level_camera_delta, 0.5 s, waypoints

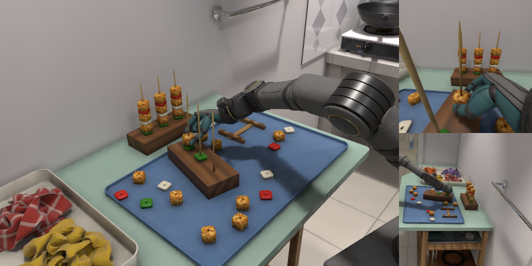R -50 507 822, -60 71 -37, -52 0 85, 14, tips 16 20 104, 13 57 105, 6 38 53. Base. Camera 578, -2 51 86, 100 5 0

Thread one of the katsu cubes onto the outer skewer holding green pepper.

R508491505500500499515t498490500i500510500m500500505 B500501500
